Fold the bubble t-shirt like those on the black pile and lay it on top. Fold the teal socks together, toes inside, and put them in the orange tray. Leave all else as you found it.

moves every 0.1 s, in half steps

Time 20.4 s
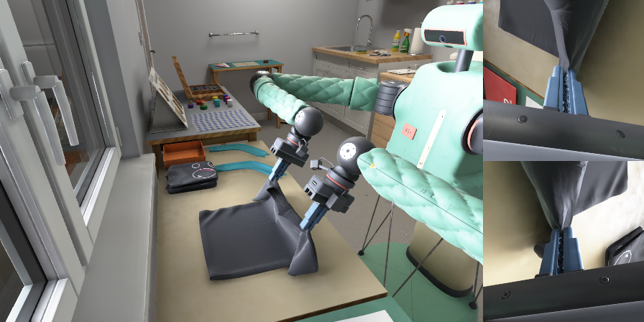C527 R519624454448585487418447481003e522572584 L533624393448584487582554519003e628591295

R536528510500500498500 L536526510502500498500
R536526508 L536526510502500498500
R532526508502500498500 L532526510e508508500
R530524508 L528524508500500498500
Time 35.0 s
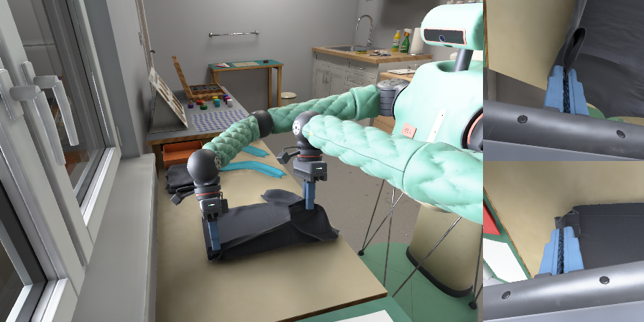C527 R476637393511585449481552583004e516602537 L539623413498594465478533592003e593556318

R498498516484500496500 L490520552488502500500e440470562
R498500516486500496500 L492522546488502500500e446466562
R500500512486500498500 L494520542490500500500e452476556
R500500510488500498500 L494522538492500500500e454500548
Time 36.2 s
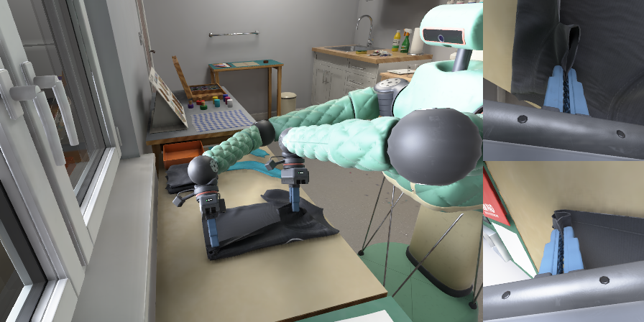C527 R474642399516570431484571568004e519617550 L534641434498586450480549585003e569547348

R502502502498500500500 L500512510
R502498500498500500500
R502498500 L502500502
hold
hold
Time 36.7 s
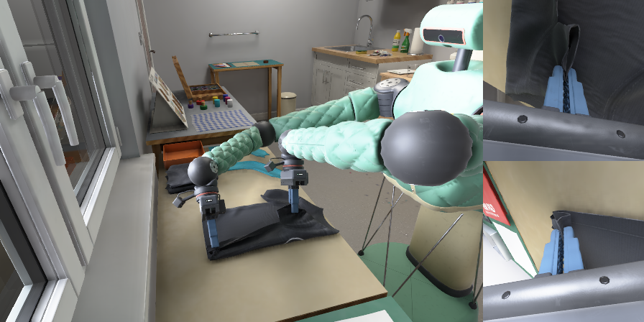C527 R474642399516569430484572568004e520619551 L534642434498586449480550584003e567548350

hold
hold
hold
R502498498 L504498500
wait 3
L502498498
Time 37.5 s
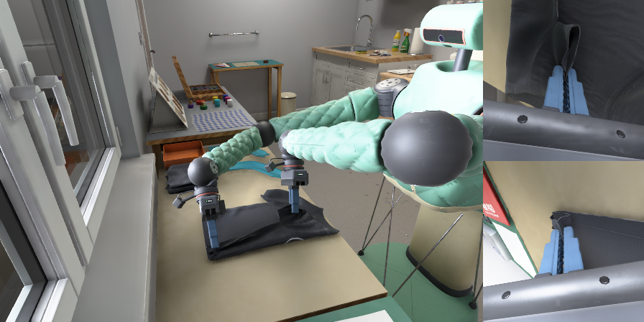C527 R474642399516569430484572568004e520619551 L534642434498586449480550584003e567548350

R502496498 L502500494
R502498496 L504500490
R502500494502500500500 L506502488
R504502494 L506502486
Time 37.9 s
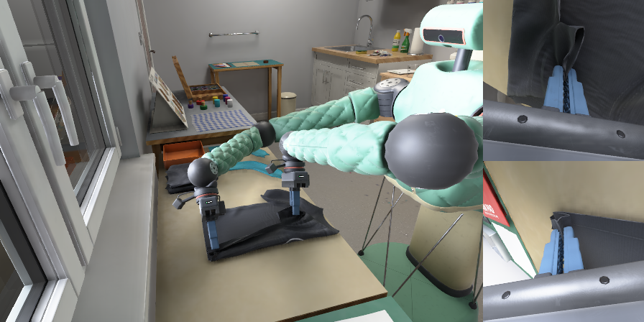C527 R474643398516570431484571568004e520619550 L534643432498586449480550584003e568549348

R504500494502500502500 L504502486
L504500490
R502496498 L504500494
R502498498
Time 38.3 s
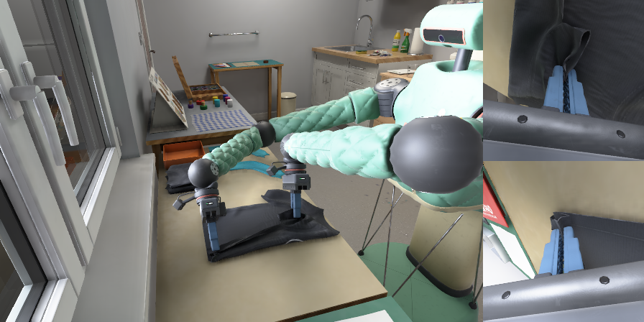C527 R475643397516571431484571569004e519618549 L535643430498586449480550584003e569549347

hold
L502498500
hold
R502496502500500500506 L502498500500500500510
R502494500502500500500 L502496500500500500507
R502490500502500500516 L502494500500500500518
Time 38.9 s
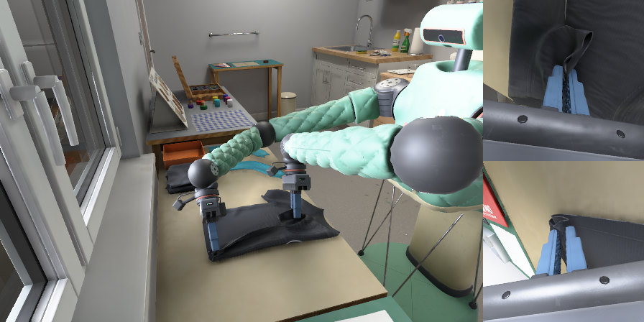C527 R475643397516571431484571569010e519618549 L535644430498586449480550584013e569549346

R502488500 L502490500
R502490502502500502500 L502490502
R502492502504500502500 L500492504
R500492504506500502500 L500494504
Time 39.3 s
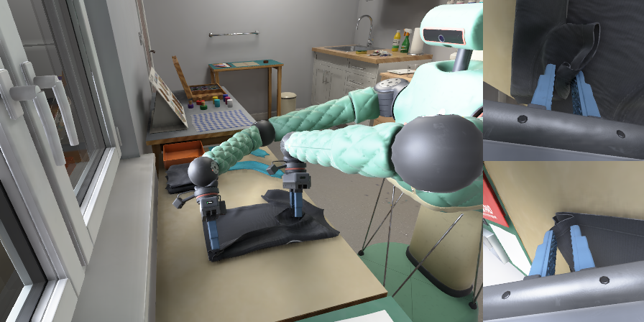C527 R475642397516572433483569570020e519617548 L535642430498586449480550584021e569549346

R500494506 L500494506502500500500
R500494508506500502500 L500494510504500502500
R500494512510500502500 L500494514506500502500
R498490514514500504500 L500492514508500502500
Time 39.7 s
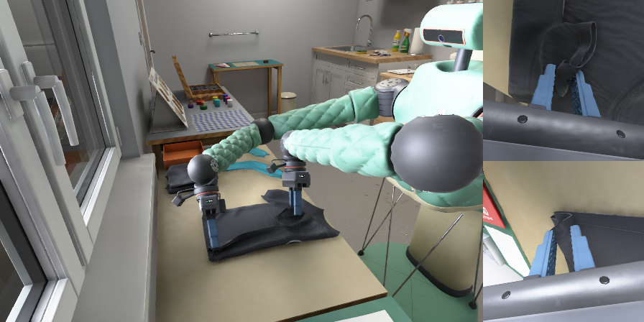C527 R474641399515575436483566573020e518614548 L534642432497587451480547586021e569549346

R498492518516500504500 L498490518510500502500
R498490520516500504500 L498488520510500502500
R496490522516500502500e494472492 L498486522508500502500e496502504
R496490524514500502500 L498486522508500502500
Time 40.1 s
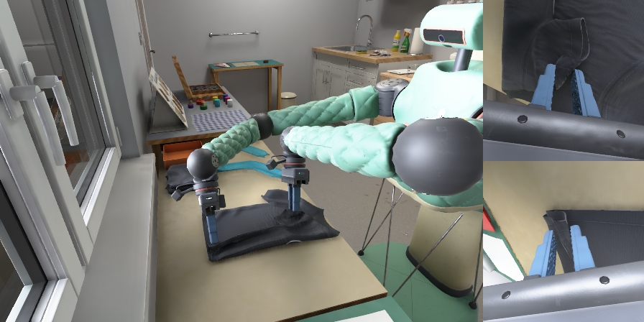C527 R474640403513582445481557580020e517608548 L534640436496590457479542588021e570549346

R496488524512500504500 L498484522508500502500
R498488524514500504500 L500484520508500502500
R498484522518500504500 L498480518510500502500
R498480522522500504505 L500478516514500502506
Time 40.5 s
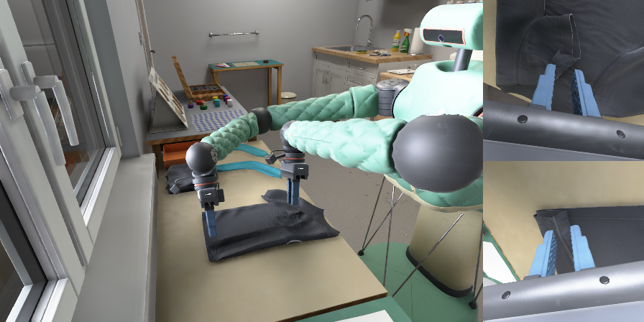C527 R472638407511588454480548586020e516602549 L533637440495592462479536591021e570548346

R498478524526500506500 L500474516518500502500
R498472526526500506500 L500470516520500502500
R498466528526500506500 L500464516520500500500
R498466530526500506504 L500464516518498500506
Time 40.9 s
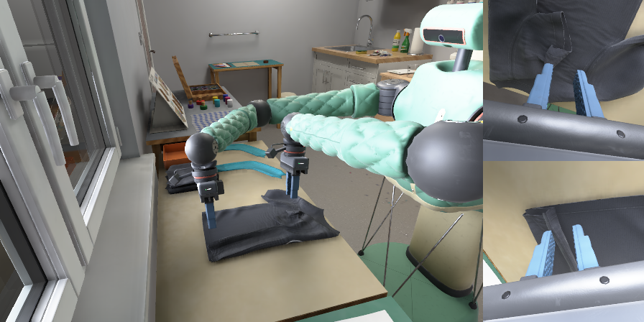C527 R472633413507595470479531593025e515592546 L533631443494597475478523595027e573549341

R498466526524500506500e496454474 L500464516516498502500
R500468524522500506500 L500466516516500502500
R500470522520500504500 L500468512514500500500
R500474520516500504504 L500472510510500500506e508504488
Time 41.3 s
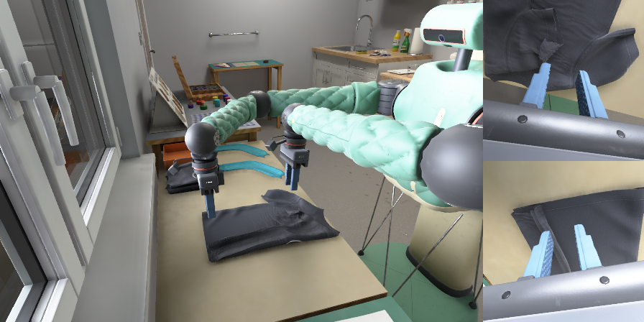C527 R471627417503599485478515596029e514583544 L532625446494599486478513597033e576550337

R500480516512500502500 L500480508508500500500e504502496
R500486510508500502500 L500486506
R502492504 L502492504
R502496502
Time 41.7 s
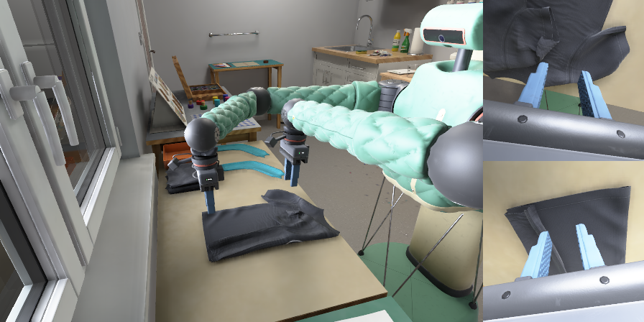C527 R471625419502600492478509597033e514579542 L532622447494599489478509597039e577548336

hold
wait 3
R502498504
hold
hold
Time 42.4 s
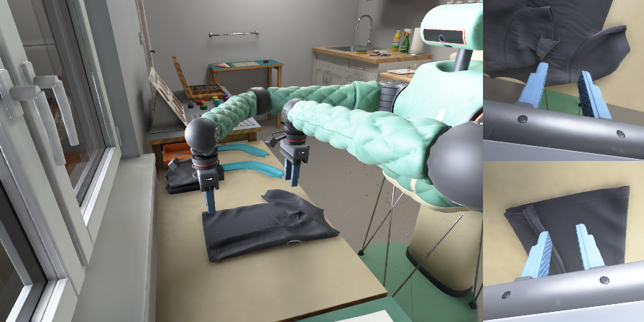C527 R471625420502600492478509597033e514579543 L532622447494599489478509597039e577548336

hold
R500500506 L498500508502500500500
R498504514502500500500 L494506514
R494512526 L488512524504500498500
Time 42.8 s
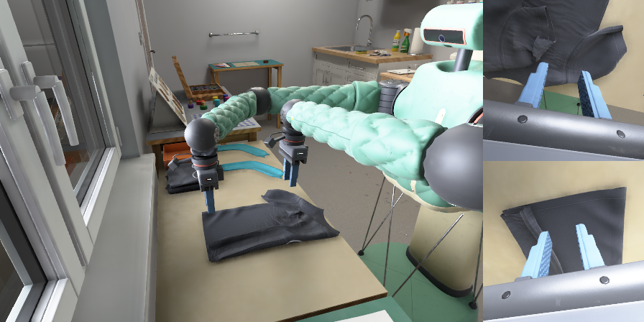C527 R470626421502600492478508597033e514580544 L531623448494599490478508597039e577549337

R494518536504500502500 L484516532504500498500
R492524546506500502500 L480522542506498496500
R492526548506500502500 L478526546506498496506
R490526550506500502500e502512524 L478528548508500496500
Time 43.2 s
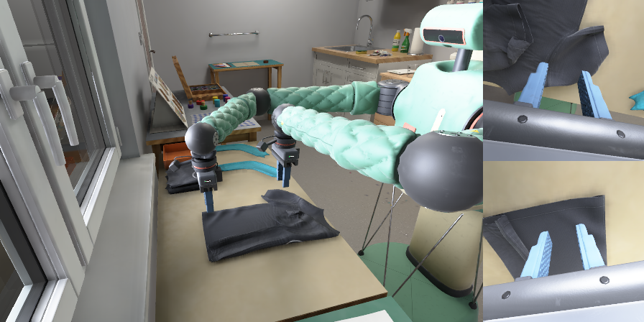C527 R468631430501600496478504597033e514582549 L527628457497600494477505597039e571554342

R490526548e502510524 L478526546508500496500
R490522546504500500500 L480524542506500496500
R494522538506500500500 L482520536506500498500
R496514528 L486514528
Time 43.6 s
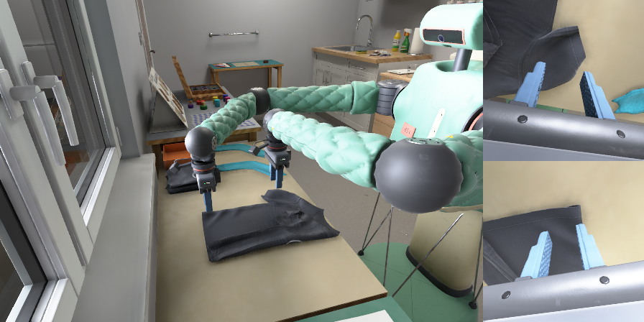C527 R466637439500600499478501597033e515583556 L522634465500600499477501597045e566559348

R498508518 L492508518504500500500
R500502510 L498502508e494508508
hold
L502496500500500500500
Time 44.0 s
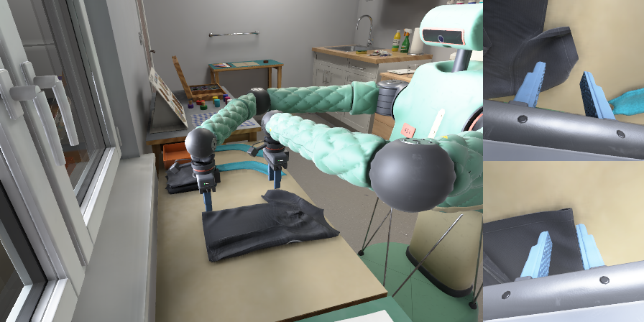C527 R466638441500600500478500597033e515584558 L521635467500600500477500597045e564560350

hold
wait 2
R502496498
R502496496
hold
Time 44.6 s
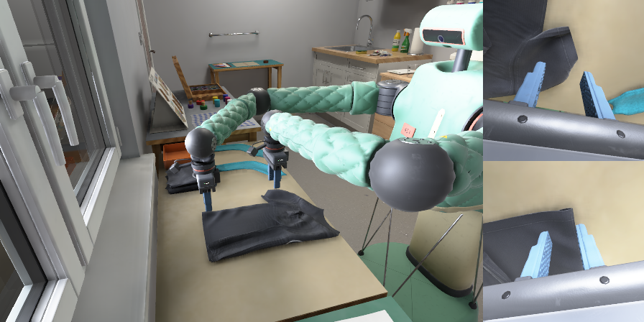C527 R466638441500600500478500597033e515584557 L521635467500600500477500597045e564560350

hold
hold
R502502500 L502504500
R500506500 L502510500
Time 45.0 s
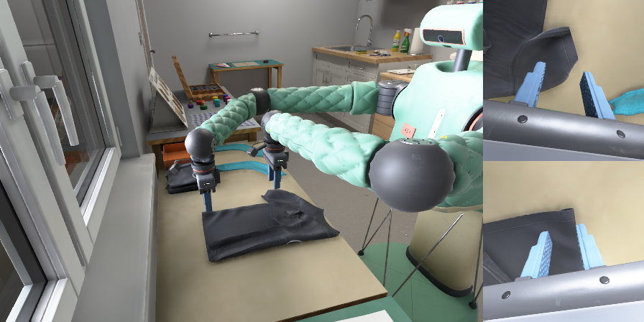C527 R466638440500600500478500597033e515584557 L521635467500600500477500597045e564560350

R500512502 L502518502
R500516502 L502524504500500500496
R500520502 L504530504
R498520500500500502496 L504532504
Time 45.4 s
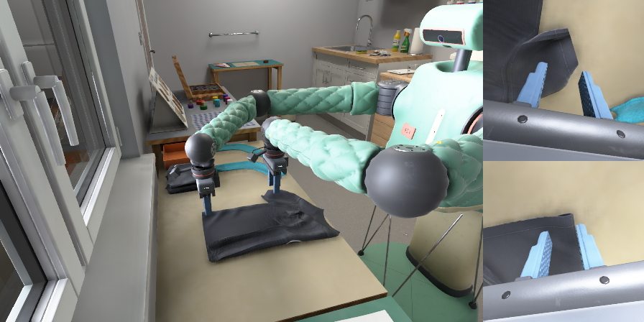C527 R465642441500600500478500597033e515586557 L521641467500600500477500597041e563563351

R500520500 L502528502
R500516500 L502522500
R502512500 L502516500
R502510500 L504512500
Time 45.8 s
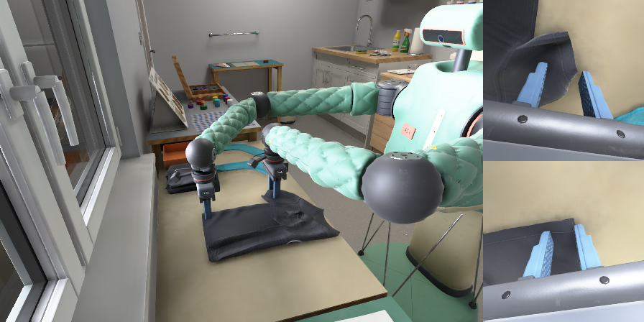C527 R465646441500600500478500597029e515588557 L522646468500600500477500597041e563566351

R502508500 L502508500
R502504500 L502504500
R502502500
hold
hold
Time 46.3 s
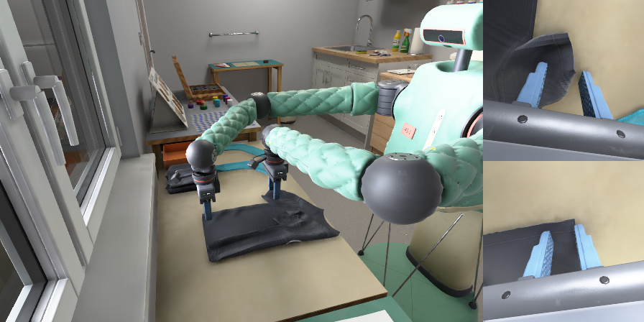C527 R465647441499600499478501597029e515589557 L522647468500600500477500597041e562567352

R502502498502500498494 L502502498500500500493
R504502496502500500490 L502502498500500500486
R504502494e498504482
R504502494500500500490e498502484 L502502498502500500490
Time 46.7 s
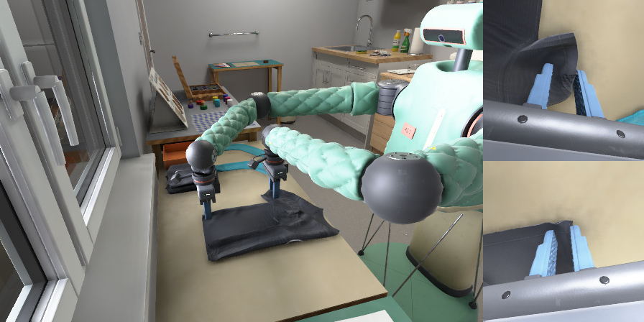C527 R465647440500600500478500597013e515588557 L522647467500600499477501597019e562567352

R504502494 L502502498502500500490
R504502496500500500497 L502502498502500500494
R504502494
R504502494500500500496 L502502498500500502495
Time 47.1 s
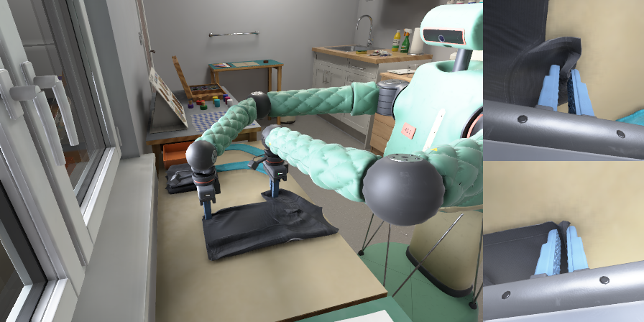C527 R465647439500600500478500597005e515588556 L522647467500600500477500597006e563567351

R504502494
R504502494 L502502498500500500495
R504502494
R504502494
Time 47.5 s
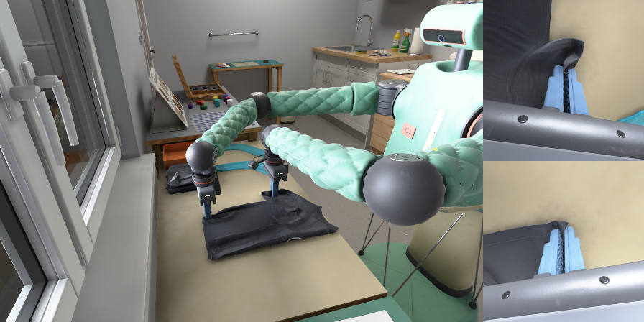C527 R466647438500600500478500597005e515588555 L522647467500600500477500597003e563567351

R502502496502500500490
hold
R502502498500500500500
hold
hold
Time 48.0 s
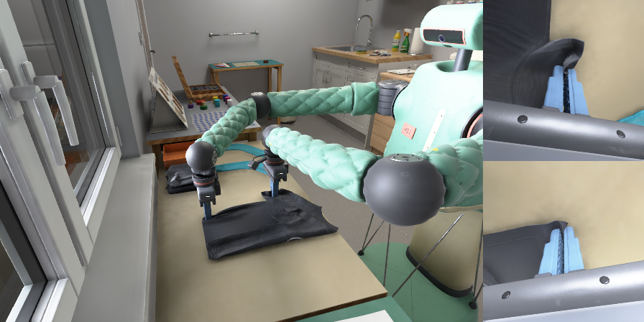C527 R466647438500600500478500598004e515588554 L522647467500600500477500597003e563567351

R502500500502500500500 L504496498502500500500
R502496500506500502500 L504490496504500502500
R504490498508500502500 L504482496506500502500e508498488
R504484496512500502500 L506472496506500504500e510496484
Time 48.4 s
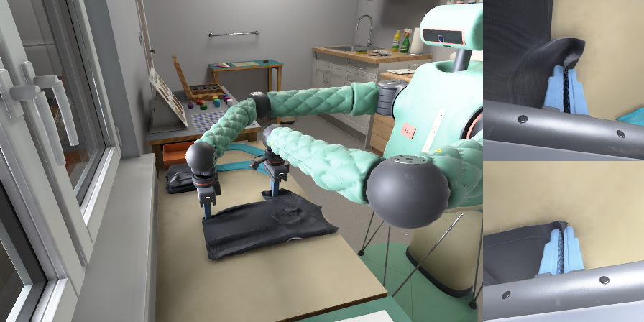C527 R466646438499600502478498597004e515587553 L522646466499600501477498597003e564567349

R504480496514500504500 L508464494508500504500e514500478
R504478496516500504500 L508462492508500504500e516502474
R502480498516500504500 L508466490508500504500e516502476
R502480496516500504500 L506468490508500504500e516502478
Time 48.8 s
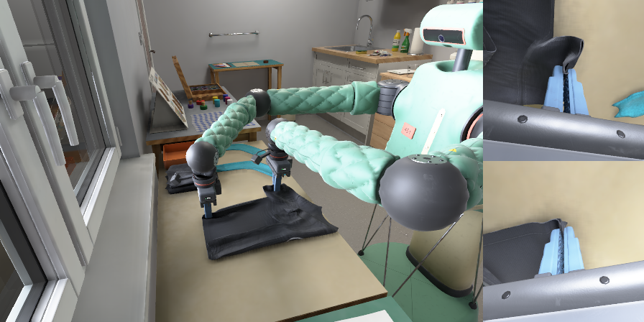C527 R466643437497599513478487597004e514582547 L523639465496600507477492597003e567564344

R504482494516500504500 L508470486510500504500e522508468
R504484492518500504500 L510472482512500504500e526514462
R504482490520500504500 L512472472514500504500e534514454
R504482486520500506500 L514474466514500506500
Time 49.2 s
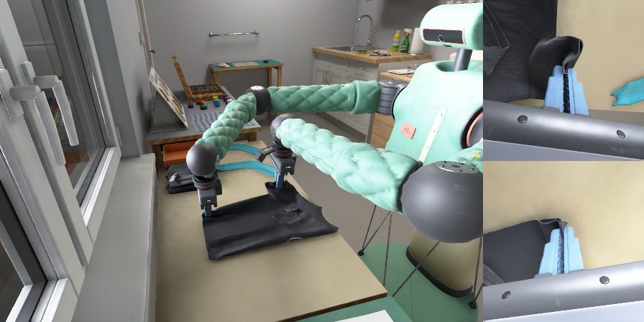C527 R466640435495597525479474594004e514578540 L525633461494599515477484596003e573564336

R506486486520500506500 L516476462514500506500
R506486486518500504500 L514478460512500506500
R506488486518498504500e504484440 L514482462512500504500
R504492486520500504500e508476438 L514488464512500504500
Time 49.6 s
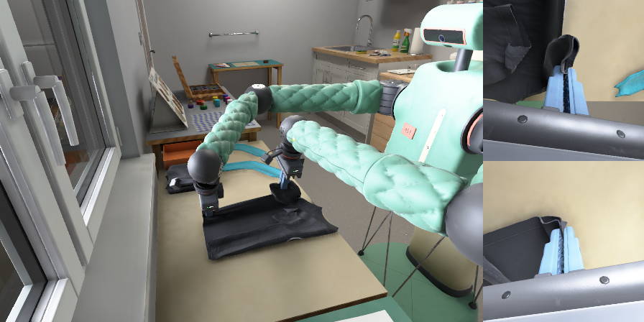C527 R467638432491592538479461590004e514574530 L527629453490597524478474594003e583567325

R504492486518500504500e508476436 L514496466512498504500
R504496486516500504500e508484440 L512500468512498504500
R504498490514500504500e508486444 L512504468512500504500
R506500488514500504500e510486440 L512504470512500504500
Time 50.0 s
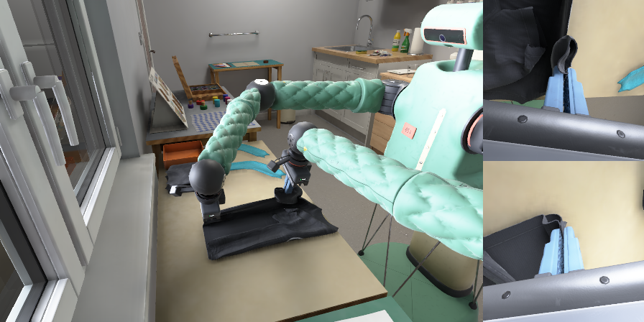C527 R468637429489587549481450585004e516567520 L530629445487594532478466591003e593570316

R504498488514500504500e512488442 L512510468512500504500
R506498486514500504500e512494440 L512510470512500504500
R504500490514500504500e512496440 L510510472512500504500
R504502490514500504500e514496440 L510510474512500504500
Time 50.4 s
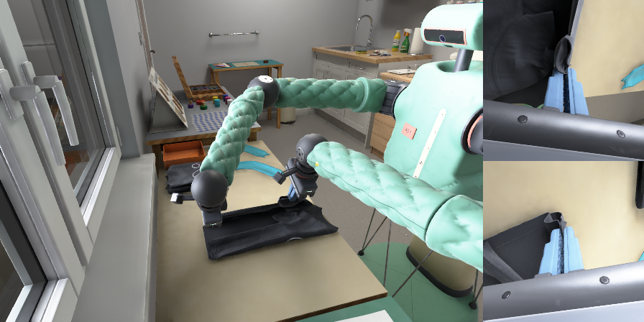C527 R468638426487581557482441579004e518563511 L532632439484590540479457588003e603576308

R504504490512500502500e514498438 L508514476510500504500
R504504490512500502500e516498442 L508516476510500504500
R504506490512500504500e516504442 L508520478508500502500
R504508490512500504500e516508442 L506522478508500502500
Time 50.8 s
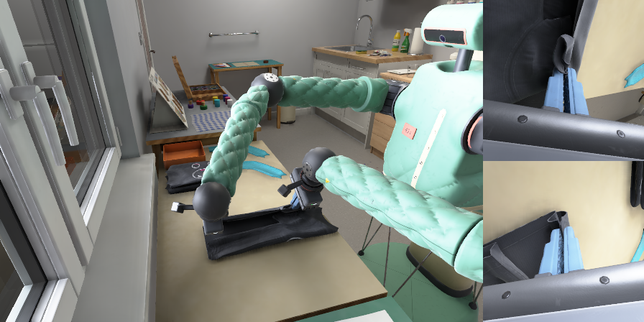C527 R469639423485575564483434573004e521559502 L533636433482587546480451585003e611581303

R506512492512500502500e516512444 L506522480508500502500
R504510494510500502500e516510448 L506522482508500502500
R504508496508500502500 L506516488506500502500
R502502496 L504510492504500500500
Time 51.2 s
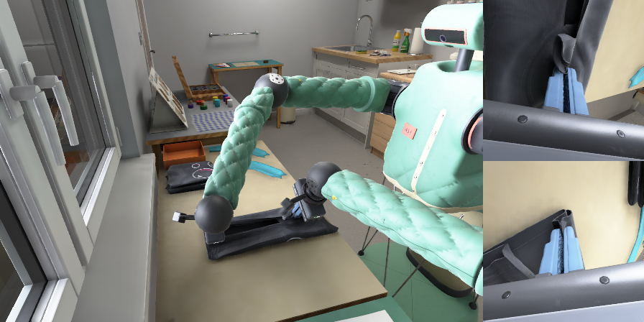C527 R469642422485570570484429568004e523559494 L534640429481584551481446582003e617585300

L502504498502500500500
R500498502
hold
hold
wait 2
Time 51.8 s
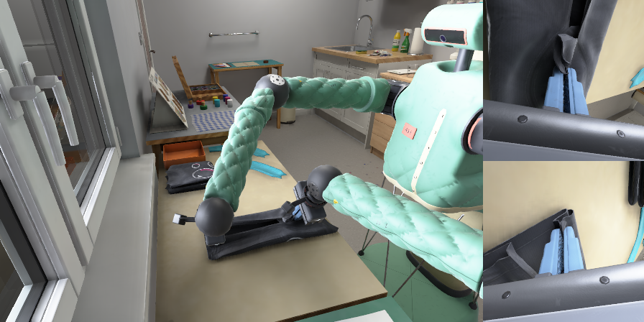C527 R469642421484570570484428568004e524559494 L534641428481584551481446582003e618585299

R500498504
R500498506 L500496504
hold
R502496504
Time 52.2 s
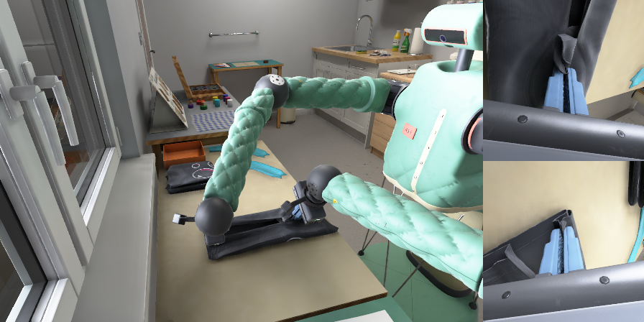C527 R469642422484570570484429568004e523559494 L534641429481584551481446582003e618585299

hold
hold
R502496502500500500510 L502496502500500500510
R502494502498500500516 L502496502500500500518
R502492502496500500500
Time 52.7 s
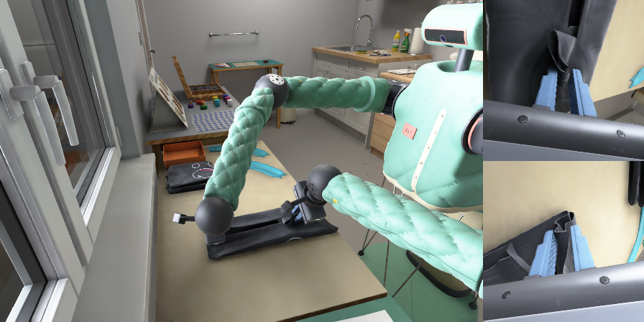C527 R469642422484570569484429569020e523559494 L534641429481584551481446582021e618585299

R502490502494500500500 L502494502
R502492500494500498500
R502494498496500498500 L502496498498500500500
R504498496496500500500 L502496496
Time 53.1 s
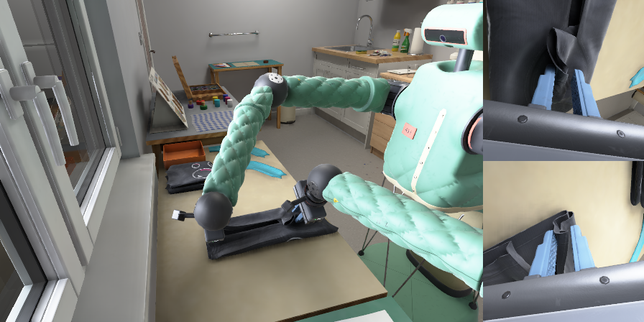C527 R469641421485573567484432571020e523558496 L534641428481584551481446582021e618585299

R504496494494500500500 L502496492496500500500
R504494490490500498500 L504494490494500498500
R504494486486500496500 L506494488490500496500
R506494482484500496500 L506492486488500496500
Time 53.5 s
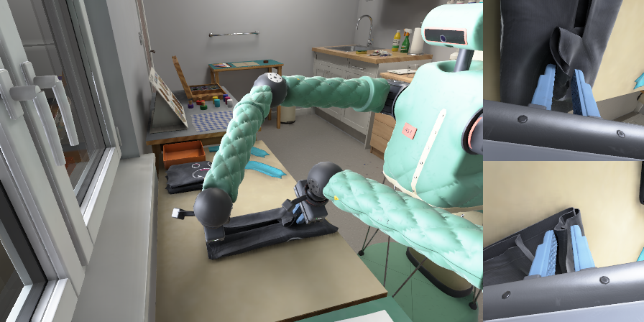C527 R470641418486578561483437576020e522558497 L535640426482587547480450584021e619584299

R508492482484500496500 L506490484490500496500
R508488478484500496500 L508488480490500498500
R506488480486500498500 L508486478492502498500e506488496
R506488484488500498500 L508486478492502498500e508486496
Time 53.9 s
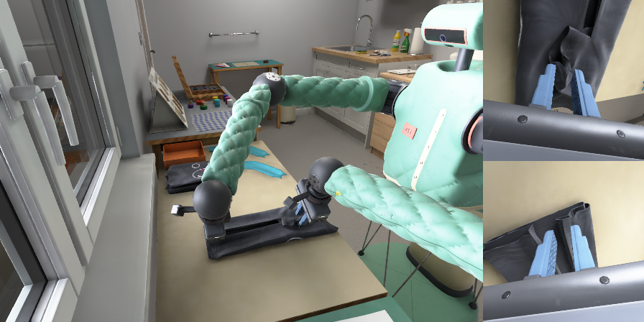C527 R471639414488584553482446582020e522558499 L536638421484590541480456587021e620581298

R504486492486498498500 L508484476490502496500
R504482498482494494500 L510480476488510498500
R506474502478492492506e492500534 L510474476486518500505
R510468506474490490500e490496544 L514470474484524500500
